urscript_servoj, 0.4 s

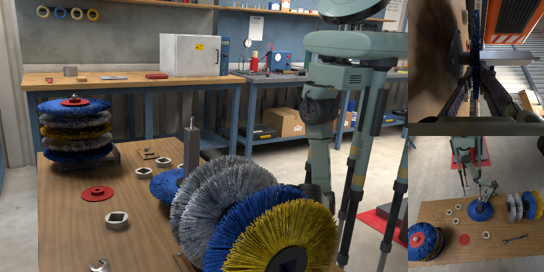R joints -100 15 54 116 90 69 -36, 697 215 60, 90 -44 1, -1 0 100, 12. Torso joints 572. Base. Camera 1053 1009 502, -32 -90 -31, -95 32 4
servoj([-1.7465, 0.2542, 0.9395, 2.0184, 1.5644, 1.2080, -0.6245])
rq_move(231)
set_torso([0.572])
set_base([0.000, 0.000, 0.0000])

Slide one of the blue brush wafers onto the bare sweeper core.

servoj([-1.7465, 0.2567, 0.9402, 2.0196, 1.5714, 1.2111, -0.6293])
rq_move(196)
